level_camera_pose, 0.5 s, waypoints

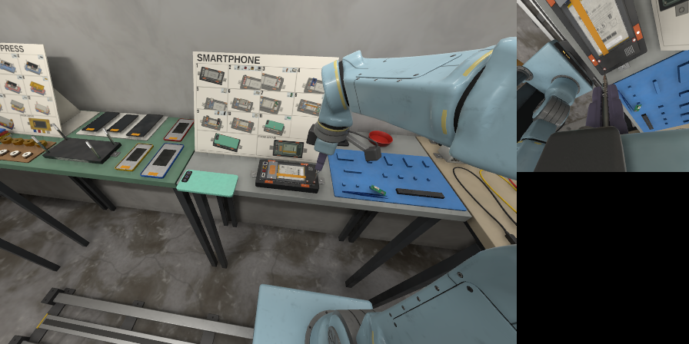R 152 328 344, 0 100 0, 46 0 89, 7. Base. Head 8 46. Camera 427, 0 72 70, 100 0 0
R538582336500600500546500589007 B500500500 E500500

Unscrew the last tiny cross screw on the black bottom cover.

R538583336500600500454500589000 B500499500
